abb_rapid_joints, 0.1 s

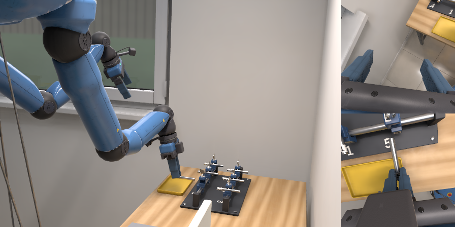R joints -2 26 77 -15 -100 77, 601 -258 79, 6 -25 -97, -98 -20 -1, 9. L joints -18 43 96 0 -104 135, 687 19 359, 54 -18 -82, -77 -49 -41, 94. Torso joints 706. Camera -727 -935 610, 86 46 -20, 48 -88 3
T_ROB_R: MoveAbsJ [-1.6,25.7,77.5,-14.9,-99.9,77.0], vmax, fine, tool0;
T_ROB_R: g_MoveTo 8.9;
T_ROB_L: MoveAbsJ [-17.8,42.7,96.0,0.1,-103.8,134.7], vmax, fine, tool0;
T_ROB_L: g_MoveTo 94.0;
Set_torso [705.5];

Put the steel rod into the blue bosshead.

T_ROB_R: MoveAbsJ [-0.9,24.4,79.5,-15.1,-100.6,76.1], vmax, fine, tool0;
T_ROB_R: g_MoveTo 0.0;
